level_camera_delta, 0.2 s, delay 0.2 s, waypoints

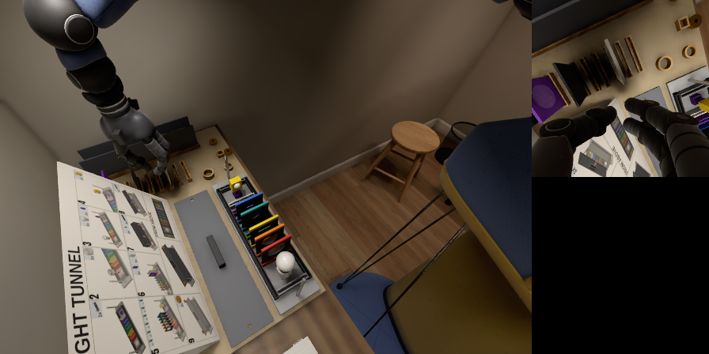R -303 503 441, 8 100 0, 100 -8 3, 9, tips 0 -16 177, 15 15 178, -15 15 178. Base. Camera 663, 1 78 62, 100 -1 0

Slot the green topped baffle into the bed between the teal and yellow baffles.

R382503487501462503499t500500500i500499500m500500500 B500500499
